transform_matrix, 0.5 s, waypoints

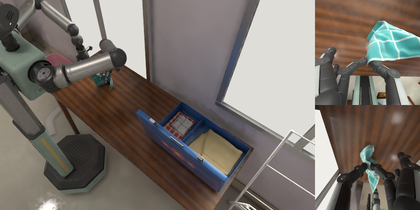R 507 -118 226, 9 23 -97, -97 -19 -14, 0, tips 0 -8 146, 23 78 145, 0 8 148, -23 77 145. L 451 66 207, 0 -10 -100, 5 -99 10, 0, tips 0 10 144, 23 -80 144, 0 -7 145, -23 -80 144. Base. Camera -194 -1165 1452, 46 39 -80, 64 -76 0
right matrix: 0.214 -0.972 0.094 0.507 -0.956 -0.188 0.226 -0.118 -0.202 -0.138 -0.969 0.226; gripper: 0.000; thumb: 0.000 -0.008 0.146; index: 0.023 0.078 0.145; middle: 0.000 0.008 0.148; ring: -0.023 0.077 0.145
left matrix: 0.999 0.053 0.000 0.451 0.053 -0.994 -0.098 0.066 -0.005 0.098 -0.995 0.207; gripper: 0.000; thumb: 0.000 0.010 0.144; index: 0.023 -0.080 0.144; middle: 0.000 -0.007 0.145; ring: -0.023 -0.080 0.144
base: 0.000 0.000 0.000

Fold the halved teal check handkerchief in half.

right matrix: 0.114 -0.992 0.054 0.458 -0.977 -0.102 0.186 -0.111 -0.179 -0.074 -0.981 0.247; thumb: 0.000 0.008 0.138; middle: 0.000 -0.017 0.135; ring: -0.023 0.078 0.145
left matrix: 0.972 -0.233 -0.003 0.427 -0.233 -0.970 -0.075 0.084 0.015 0.074 -0.997 0.241; gripper: 0.001; thumb: 0.000 0.006 0.142; middle: 0.000 -0.002 0.143; ring: -0.023 -0.079 0.144
